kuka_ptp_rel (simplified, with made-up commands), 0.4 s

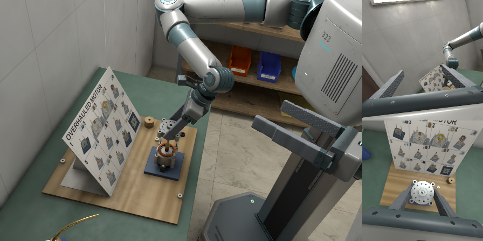R joints 78 31 -102 130 -129 101 132, 511 -160 1025, 38 -23 -90, -52 -86 0, 72. L joints 30 27 24 143 -85 85 -15, 460 190 1391, 48 -87 -7, -85 -45 -27, 128. Torso joints 876. Base. Camera 840 541 1783, -34 -65 -68, -93 35 13

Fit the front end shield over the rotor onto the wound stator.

R: PTP_REL {A1 -0.23, A2 -0.06, A3 -0.03, A4 -0.20, A5 -0.23, A6 -0.05, A7 -0.09}
R: GRIP(62.1)
L: PTP_REL {A1 -0.04, A2 0.00, A3 0.05, A4 -0.07, A5 0.05, A6 0.00, A7 -0.08}
